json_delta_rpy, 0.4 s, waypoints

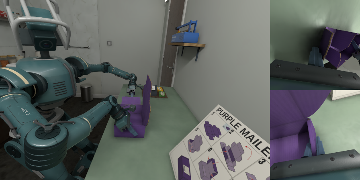R 505 -61 33, 61 8 -79, 13 -99 -1, 9. L 438 280 29, 8 -62 -78, 10 -78 62, 0. Base. Camera 549 -581 469, -10 93 -36, 99 12 5

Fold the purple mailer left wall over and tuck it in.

{"right": {"position": {"x": 1.0, "y": 0.6, "z": -11.4}, "rotation": {"roll": 0.5, "pitch": -1.7, "yaw": -0.1}, "grip": 0.00}, "left": {"position": {"x": 2.4, "y": -4.8, "z": 4.2}, "rotation": {"roll": 0.1, "pitch": -0.1, "yaw": 0.0}}, "base": {"forward": 0.1, "left": -0.2, "turn_left": 0.0}}
